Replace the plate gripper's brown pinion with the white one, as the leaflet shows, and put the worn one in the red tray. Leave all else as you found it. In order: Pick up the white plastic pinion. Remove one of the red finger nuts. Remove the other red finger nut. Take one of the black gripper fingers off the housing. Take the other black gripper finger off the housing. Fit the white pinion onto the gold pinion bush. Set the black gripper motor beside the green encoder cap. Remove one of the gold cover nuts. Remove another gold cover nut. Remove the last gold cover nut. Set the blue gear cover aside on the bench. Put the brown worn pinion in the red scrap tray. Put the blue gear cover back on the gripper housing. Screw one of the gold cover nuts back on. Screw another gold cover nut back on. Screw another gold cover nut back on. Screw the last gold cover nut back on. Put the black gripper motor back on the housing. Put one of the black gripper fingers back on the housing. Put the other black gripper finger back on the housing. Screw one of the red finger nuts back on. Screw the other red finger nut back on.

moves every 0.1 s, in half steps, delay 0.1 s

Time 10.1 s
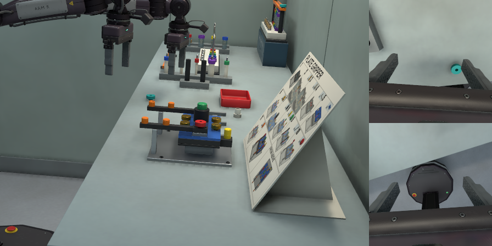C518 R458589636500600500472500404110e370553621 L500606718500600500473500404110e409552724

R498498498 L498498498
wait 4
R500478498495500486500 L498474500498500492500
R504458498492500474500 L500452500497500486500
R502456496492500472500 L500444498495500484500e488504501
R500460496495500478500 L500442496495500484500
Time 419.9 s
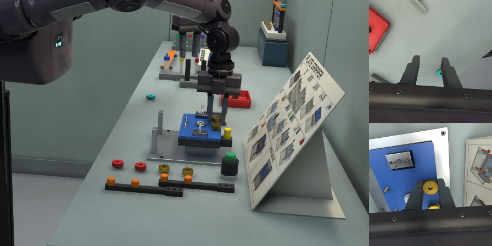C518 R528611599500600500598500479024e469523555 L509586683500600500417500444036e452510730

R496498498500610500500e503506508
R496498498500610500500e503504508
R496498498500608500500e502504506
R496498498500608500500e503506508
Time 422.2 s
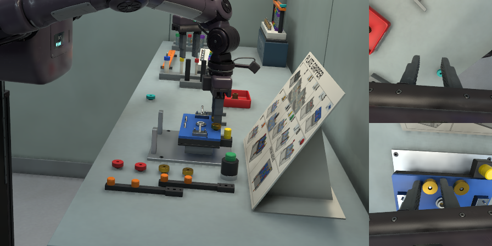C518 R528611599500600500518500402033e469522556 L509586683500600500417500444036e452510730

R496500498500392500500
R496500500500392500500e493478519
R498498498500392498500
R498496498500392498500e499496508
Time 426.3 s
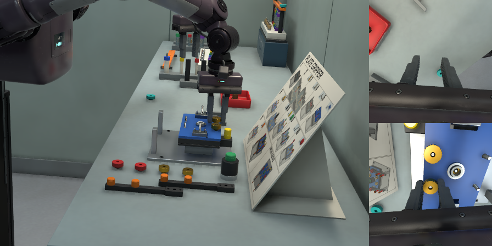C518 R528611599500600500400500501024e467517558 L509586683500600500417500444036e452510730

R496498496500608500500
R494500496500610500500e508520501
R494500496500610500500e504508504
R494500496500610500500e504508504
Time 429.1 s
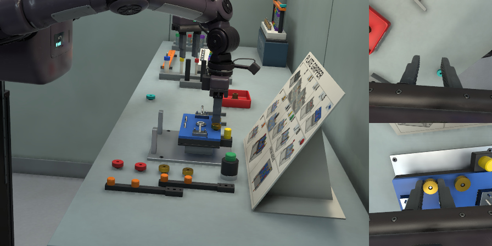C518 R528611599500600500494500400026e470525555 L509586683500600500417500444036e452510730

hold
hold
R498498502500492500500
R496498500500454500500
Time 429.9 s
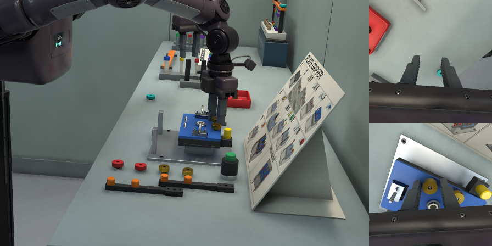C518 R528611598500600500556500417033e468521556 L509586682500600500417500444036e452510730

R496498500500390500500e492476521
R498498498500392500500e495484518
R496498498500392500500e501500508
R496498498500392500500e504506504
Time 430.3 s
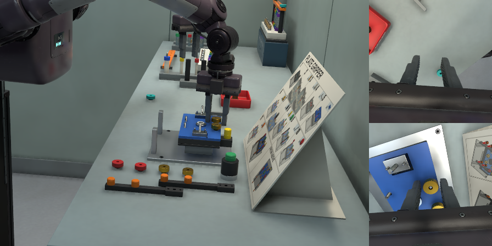C518 R528611599500600500599500486033e467516559 L509586683500600500417500444036e452510730

R498498498500392500500
R498498498500390500500e501502508
R496498500500390500500e504508502
R496500498500392500500e504508502
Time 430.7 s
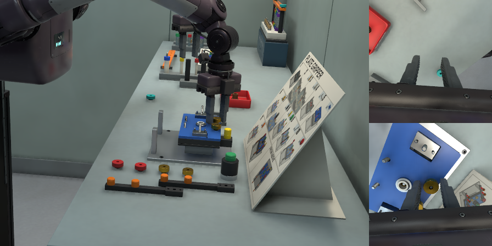C518 R528611599500600500577500564033e466515559 L509586683500600500417500444036e452510730

R498500498500392500500e502504506
R498500498500392500500e502506504
R498498498500392500500e502504504
R496498498500390500500e502504504
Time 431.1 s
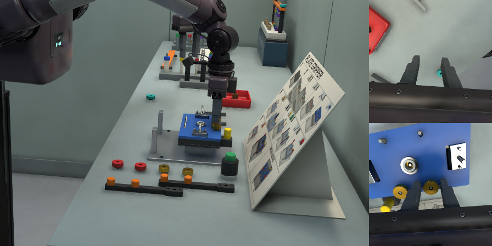C518 R528612599500600500505500600033e467516559 L509586683500600500417500444036e452510730

R496498500502390500500e502504504
R496498498502392500500e504504504
R498498498500392500500e502502506
R498500498500390500500e504506506
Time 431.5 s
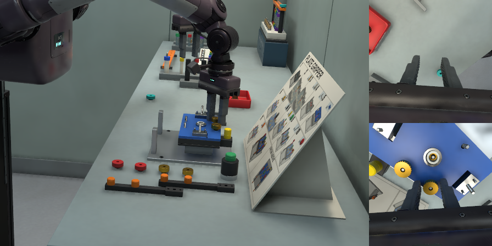C518 R528611598500600500429500570033e466516559 L509586683500600500417500444036e452510730

R496500500500390500500e502504506
R496498498500392500500e502502506
R498498498500400500500e502504506
R498498498500438500500
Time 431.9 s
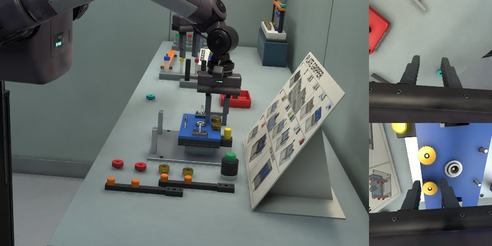C518 R528611598500600500400500495033e466515559 L509586683500600500417500444036e452510730

R496500500500478500500
hold
hold
R498498498500500500467
hold
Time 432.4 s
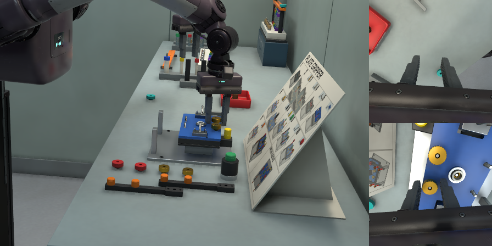C518 R528611599500600500403500477033e466515560 L509586683500600500417500444036e452510730

hold
hold
hold
hold
R496498498500508500500
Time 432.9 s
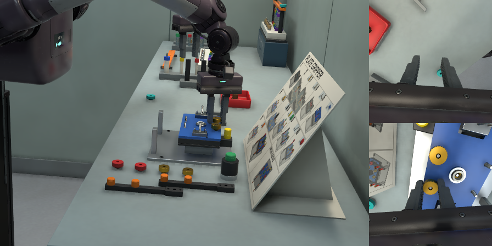C518 R528611599500600500403500476024e466515560 L509586683500600500417500444036e452510730

R496498498500548500500
R496498498500588500500
R496498498500606500500
R496498498502608500500
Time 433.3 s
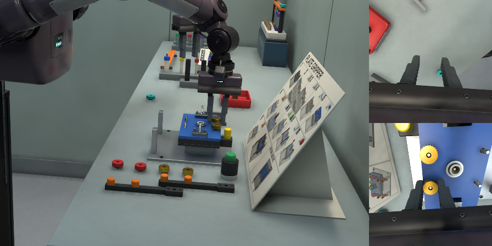C518 R528611599500600500401500512024e467518558 L509586683500600500417500444036e452510730

R496498498500608498500
R496498498500608500500e506520498
R496498498500610500500e504512502
R496498498500610500500e504508504
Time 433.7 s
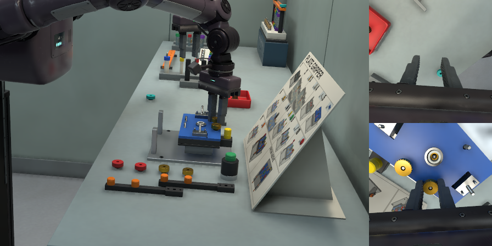C518 R528611599500600500442500581024e469523556 L509586683500600500417500444036e452510730

R496498498500610500500e502502506
R496498498500608500500e500500506
R496498498500608500500e501502508
R496498498500608500500e502504506
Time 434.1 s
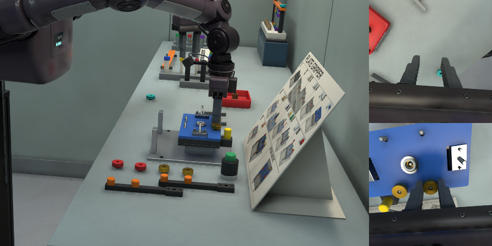C518 R528612599500600500521500598024e469523556 L509586683500600500417500444036e452510730

R496498496500610500500e502504506
R496498496500610500500e502504504
R496498496500608500500e504504506
R496498496500606500500e502502506
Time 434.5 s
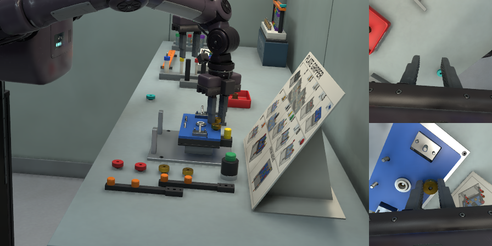C518 R528612599500600500587500550024e469523555 L509586683500600500417500444036e452510730

R496498496500594500500e502504506
R496498496500580500500e501500508
R496498496500574500500
R496498496500570500500e504506506
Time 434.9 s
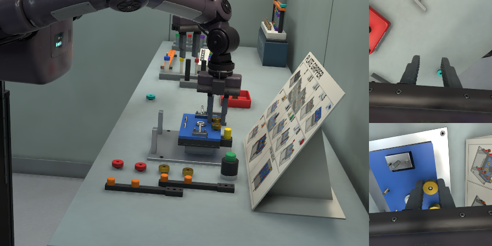C518 R528612599500600500598500480024e469523555 L509586683500600500417500444036e452510730

R496498498500554500500
R496498498500536500500e501500510
R496498498500528500500
R498498498500490500500e504508504
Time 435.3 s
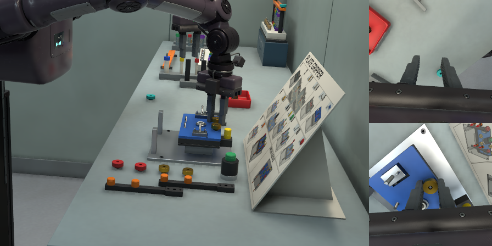C518 R528612598500600500582500443023e469523555 L509586682500600500417500444036e452510730

hold
hold
hold
hold
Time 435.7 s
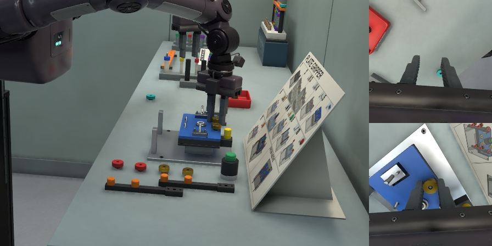C518 R528612598500600500584500446023e469524555 L509586683500600500417500444036e452510730

R498498500500498500514
R498498500500498500513
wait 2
R496500498
hold
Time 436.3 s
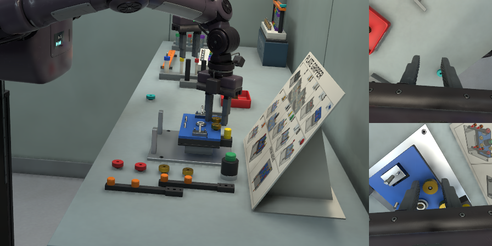C518 R528612599500600500585500447037e469524555 L509586683500600500417500444036e452510730

R494486496500490498500
R494462496500466498500
R490450477500442500500
R476458444500424500500
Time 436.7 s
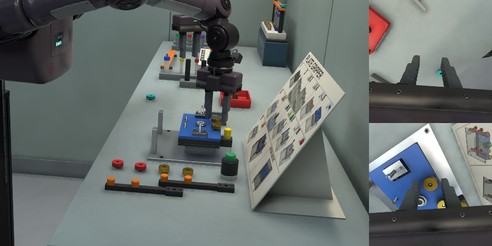C518 R528608598501600500590499457036e468521554 L509586683500600500417500444036e452510730

R468472417500414500500e464456441
R465486403500410500500e460458441
R463494403500410500500
R461498405500410500500e463486435
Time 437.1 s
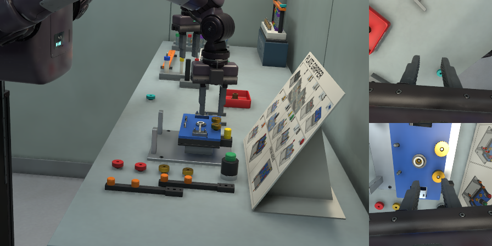C518 R523602582501600500598499519036e461511542 L509586682500600500417500444036e452510730

R463506405498410500500e465500435
R465518405498412500500e467512435
R467534411500410500500e475528438
R470556424500410500500e484546443
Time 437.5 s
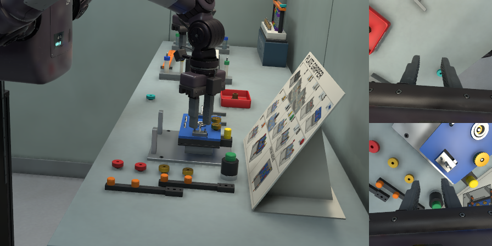C518 R515603561501600500564499577036e451510526 L509586683500600500417500444036e452510730

R478570444500410500500e495558456
R486572469498410500500e508562473
R493558485498426500500e511542489
R496528496500464500500e510518501
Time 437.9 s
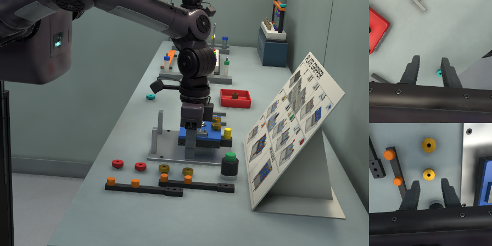C518 R511618549500600500500500600036e449521516 L509586682500600500417500444036e452510730

hold
R498496500500500498500
R498498500
R498498500500500500500
